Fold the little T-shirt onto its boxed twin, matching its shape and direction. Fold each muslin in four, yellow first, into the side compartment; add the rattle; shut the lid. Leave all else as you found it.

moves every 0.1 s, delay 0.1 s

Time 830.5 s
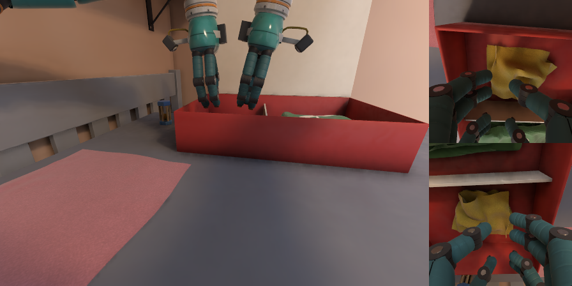C522 R517510352482598508479504402021t500480645i512519646m488518647e579448293 L497509355513599503519495598020t500519645i512482646m488482646e431471311 E508522

R503486506505501498500 L500486506505500499500
R503487506505501497500 L500486506505499499500
R502487505505501497500 L500488505505499499500
R502489504505501498500 L500489504505499499500
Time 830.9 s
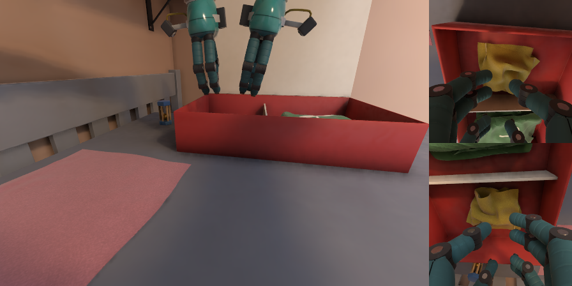C522 R518504355486598516478512403021t500480645i512519646m488518647e579444292 L498503358514598510518487598020t500519645i512482646m488482646e430468311 E508522

R503490503504501498500 L499490504505500499500
R503491503504501498500 L499490504504500499500
R502492502504500498500 L499491503504500499500
R502493502503500498500 L500493503504499499500
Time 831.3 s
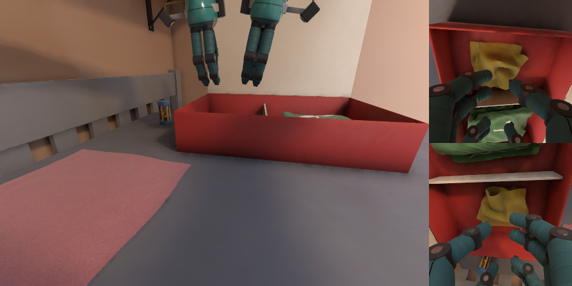C522 R520500356489597522477519405021t500480645i512519646m488518647e580441291 L497499360516597517517481597020t500519645i512482646m488482646e429466311 E508522

R502493502503501498500 L500494503503499499500
R502495502503501498500 L500495502502500499500
R502497501 L499496501
L499499500501500500500
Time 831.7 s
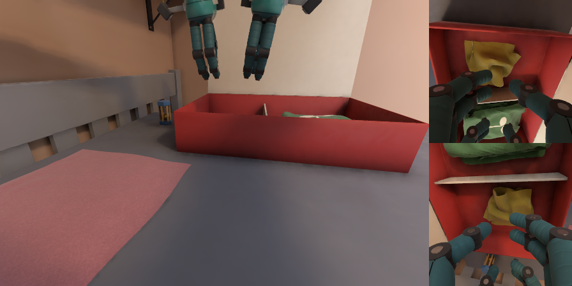C522 R520498357492596527477524406021t500480645i512519646m488518647e580439291 L497496361517596521517476596020t500519645i512482646m488482646e428466311 E508522

L500500500
hold
Rt500504500i500496500m500497500
R499503502499500500500t500505499i500496499m500496499 L497499501
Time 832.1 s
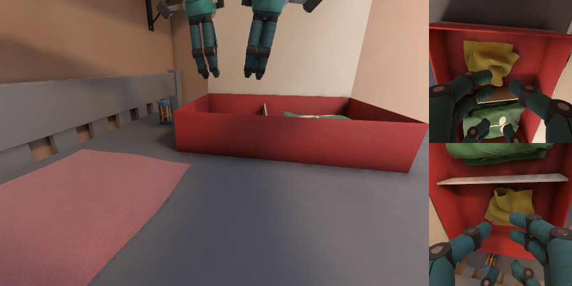C522 R521497357492596526477524406018t500482645i512517647m488517647e580439291 L497496361517596522517476596020t500519645i512482646m488482646e428466311 E508522

R498506504498500499500t500503500i500497500m500497500 L494498501
R498509505497500499500t500506498i500495499m500495499 L492498502
R498510505497499499500t500512495i500490497m500490497 L491498502
R498511506497500499500t500502500i500498500m500498500 L490497503
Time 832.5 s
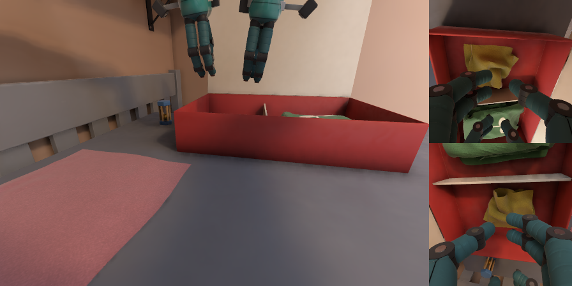C522 R520501359493597523478521405006t500488643i512512645m488512646e576442292 L494495361517596522516476596020t500519645i512482646m488482646e425465311 E508522

R498511506497500499500t500495502i500503501m500503501 L491496502
R498512506497500499500 L492497502
R498514506497499499500 L494498502
R499515506496500499500 L496499501499500500500
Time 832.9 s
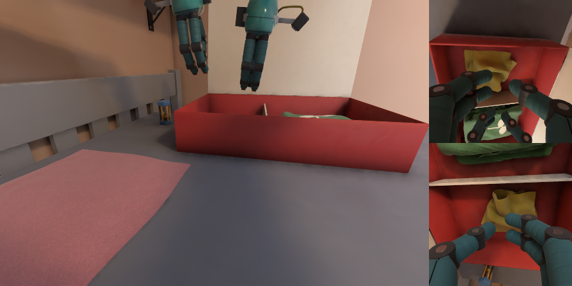C522 R519507362494598517479516404013t500484645i512515646m488514646e571446294 L490494362517596522517476596020t500519645i512482646m488482646e423465310 E508522

R500515506496500499500
R500516505496500499500
R500517505497500498500
R500517504497500498500
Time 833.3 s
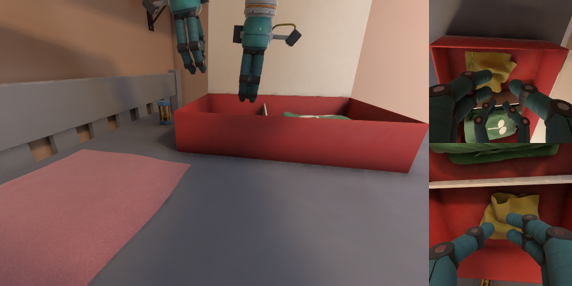C522 R519513364496599512479511403014t500484645i512515646m488515646e565451296 L490494362517596521517476596020t500519645i512482646m488482646e423465310 E508522

R500517503497500499500
R500518503498500499500
R500517504498500499500
R500515504498499499500
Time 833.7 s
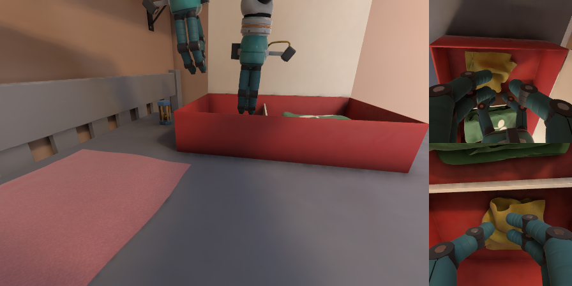C522 R519520365498600508479508402014t500484645i512515646m488515646e559456297 L490494362517596521517476596020t500519645i512482646m488482646e423465310 E508522

R500515505
R500514506499500499500
R500513506
R500511505499500499500
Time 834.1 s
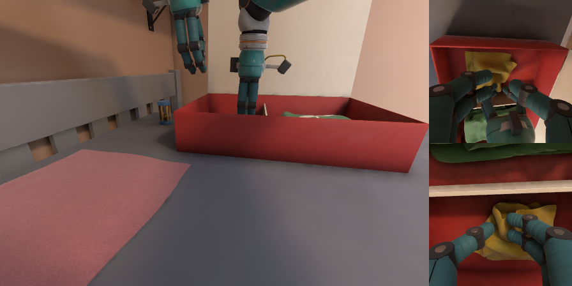C522 R519527368499600506480506402014t500484645i512515646m488515646e552461297 L490494362517596521517476596020t500519645i512482646m488482646e423465310 E508522

R501510505498500500500
R500509504
R500508503499500500500e471512494
R501505501e477508496
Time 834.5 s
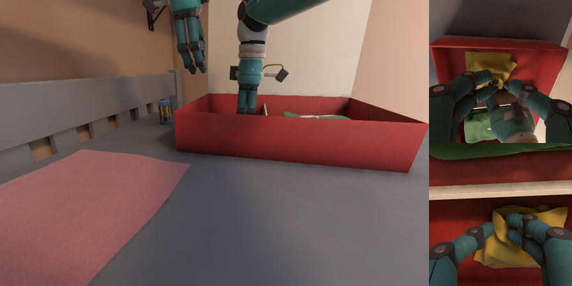C522 R520530369499600504480503402014t500484645i512515646m488515646e542466295 L490494362517596521517476596020t500519645i512482646m488482646e423465310 E508522

hold
hold
hold
hold
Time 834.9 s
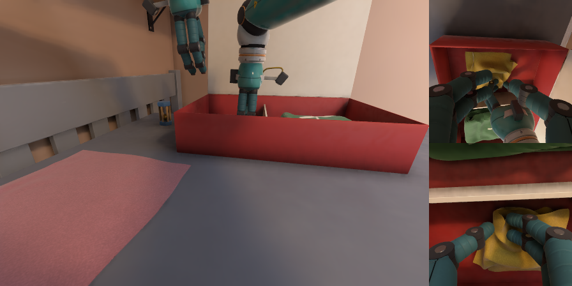C522 R522532367499600504479503402014t500484645i512515646m488515646e541469293 L492496361517596521517476596020t500519645i512482646m488482646e425466309 E508522

hold
R500499501e494501499
Re493502499
hold
R500500500
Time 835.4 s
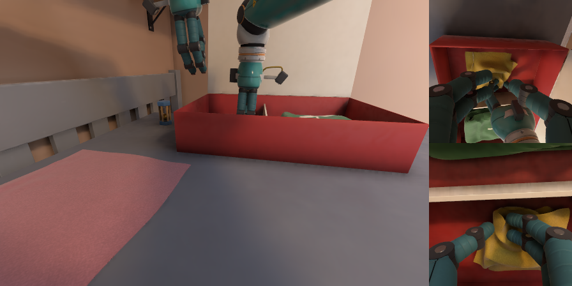C522 R520530369499600504480504402014t500484645i512515646m488515646e537467294 L490494362517596521517476596020t500519645i512482646m488482646e423465310 E508522

hold
hold
R500502499
R500504499
R500505499
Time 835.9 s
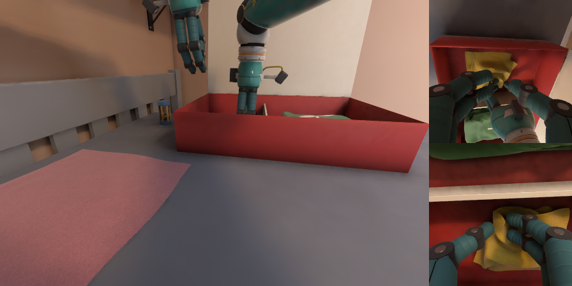C522 R520531369499600504480503402014t500484645i512515646m488515646e537468294 L490494362517596521517476596020t500519645i512482646m488482646e423465310 E508522

hold
hold
hold
R500499502502500500500e524493507
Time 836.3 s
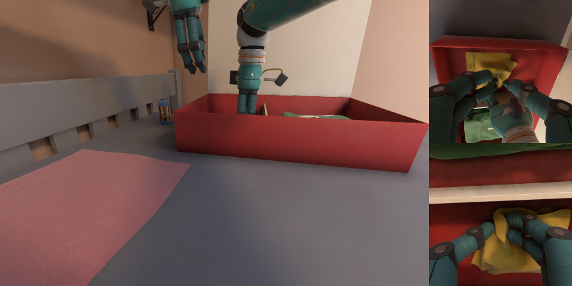C522 R520531369499600504480503402014t500484645i512515646m488514646e536468294 L490494362517596521517476596020t500519645i512482646m488482646e423465310 E508522

R500498502503500500500e543488509
R501497501504500501500e540488507
R501498499504500501500
R500494500505501501500
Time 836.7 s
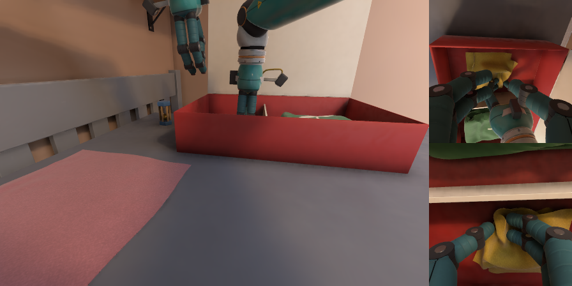C522 R520531369499600508480508402014t500484645i512515646m488515646e551464297 L490494362517596521517477596020t500519645i512482646m488482646e423465310 E508522

R501496500506501500500
R501496501506500500500
R501497502506500500500
R501498503507500500500
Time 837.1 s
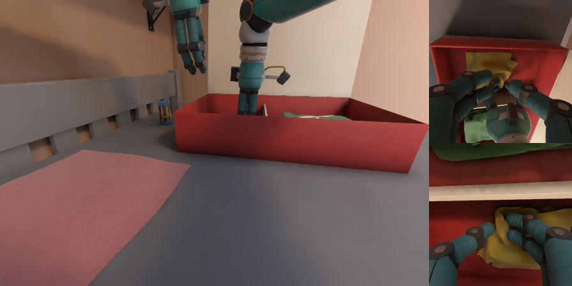C522 R520529370499598518479517404014t500484645i512515646m488515646e560460297 L490494362517596521517476596020t500519645i512482646m488482646e423465310 E508522

R501498504507500500500
R502498506506501500500
R502499507506501499500
R501500506506500499500
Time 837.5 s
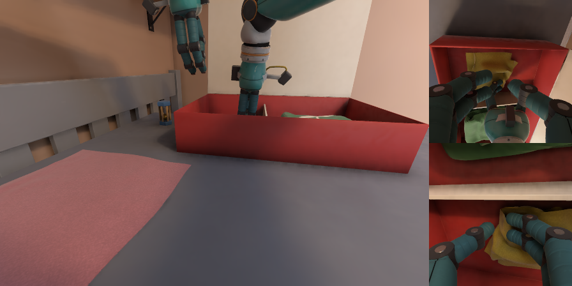C522 R521529372499597526478525406014t500484645i512515646m488515646e563459297 L490494362517596521517476596020t500519645i512482646m488482646e423465310 E508522

R501500505506500500500
R502502505506500500500
R501504504505501499500
R501505503504501499500
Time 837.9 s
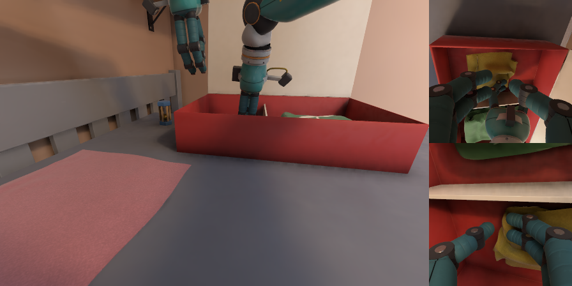C522 R521529374500594535479534408014t500484645i512515646m488515646e565458296 L490494362517596521517476596020t500519645i512482646m488482646e423465310 E508522

R500504502503500499500
R501503501
hold
hold
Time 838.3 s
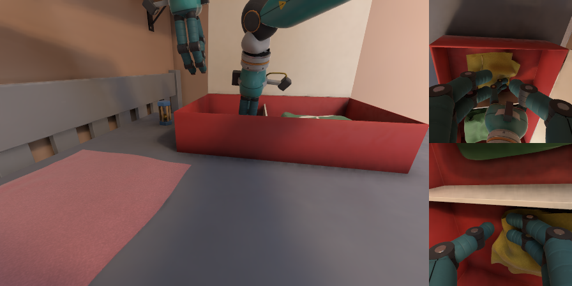C522 R521531375501593538479537410014t500484645i512515646m488515646e566459296 L490494362517596521517476596020t500519645i512482646m488482646e423465310 E508522

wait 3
R500501500
hold
hold
Ri500500501
Rm500501501
hold
R501502500i500501500
R501503501
R500504501
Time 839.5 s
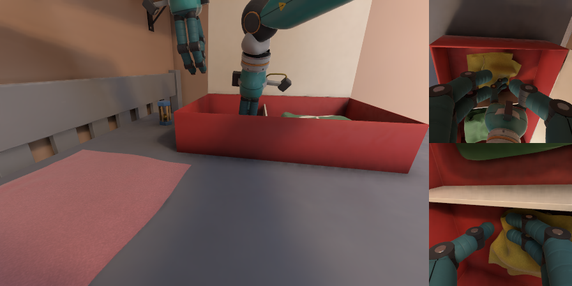C522 R522531375501593538479537410014t500484645i512514647m488515647e566459296 L490494362517596521517476596020t500519645i512482646m488482646e423465310 E508522

R500504501
hold
R501504501
Ri500503501
Rm500502500
hold
Ri500504502m500503501
hold
